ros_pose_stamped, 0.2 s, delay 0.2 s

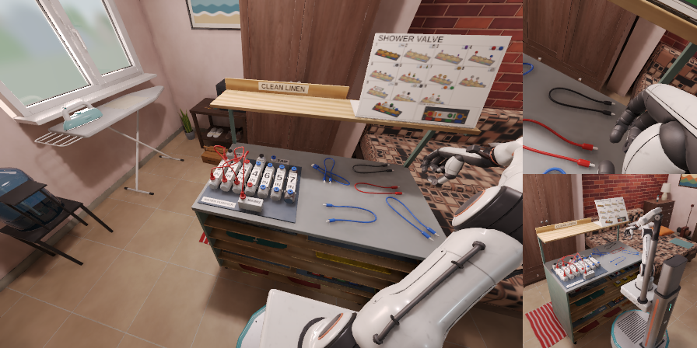R 702 -382 1020, -1 21 -98, 100 1 -1, 16, tips 24 41 155, 24 93 156, 9 62 105, -14 57 94, -31 56 84. Base. Head 14 43. Camera 22 174 1541, 71 17 -69, 23 -97 0
pose: {position: {x: 0.7015, y: -0.3817, z: 1.0205}, orientation: {x: -0.701, y: -0.705, z: -0.074, w: 0.079}}
gripper: {position: 0.0156}
thumb: {thumb_x: 0.0241, thumb_y: 0.0407, thumb_z: 0.1546}
index: {index_x: 0.0242, index_y: 0.0933, index_z: 0.1564}
middle: {middle_x: 0.0091, middle_y: 0.0618, middle_z: 0.1051}
ring: {ring_x: -0.0140, ring_y: 0.0569, ring_z: 0.0936}
little: {little_x: -0.0305, little_y: 0.0557, little_z: 0.0843}
base: {forward: 0.0000, left: 0.0000, turn_left: 0.000}
head: {pan: 0.236, tilt: 0.757}

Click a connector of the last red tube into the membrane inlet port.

pose: {position: {x: 0.7040, y: -0.4131, z: 0.9912}, orientation: {x: -0.644, y: -0.765, z: -0.012, w: -0.003}}
thumb: {thumb_x: 0.0242, thumb_y: 0.0407, thumb_z: 0.1546}
index: {index_x: 0.0240, index_y: 0.0934, index_z: 0.1564}
middle: {middle_x: 0.0091, middle_y: 0.0618, middle_z: 0.1053}
ring: {ring_x: -0.0140, ring_y: 0.0571, ring_z: 0.0942}
little: {little_x: -0.0302, little_y: 0.0558, little_z: 0.0844}
